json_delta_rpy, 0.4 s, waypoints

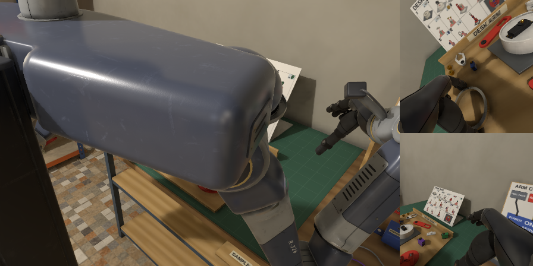R 380 -331 329, 29 53 -79, 95 -3 32, 96, tips 15 -12 123, 21 106 124, 4 106 125, -13 107 122, -28 104 102. L 560 316 25, 1 0 -100, -95 30 0, 96, tips 15 12 123, 24 -106 124, 6 -106 126, -10 -40 66, -21 -39 60. Base. Camera -221 -310 657, 76 35 -55, 43 -90 3

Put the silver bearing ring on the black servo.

{"right": {"thumb": {"thumb_x": 0.0, "thumb_y": 0.1, "thumb_z": 0.0}}, "left": {"position": {"x": 0.0, "y": 0.1, "z": 0.1}, "grip": 0.90, "thumb": {"thumb_x": 0.0, "thumb_y": -8.6, "thumb_z": 2.0}, "index": {"index_x": -0.1, "index_y": 10.2, "index_z": 1.2}, "middle": {"middle_x": 0.0, "middle_y": 6.8, "middle_z": 0.0}, "ring": {"ring_x": 0.0, "ring_y": 0.0, "ring_z": -0.1}, "little": {"little_x": -0.5, "little_y": -0.1, "little_z": -0.7}}, "base": {"forward": 0.2, "left": 0.1, "turn_left": 0.0}}
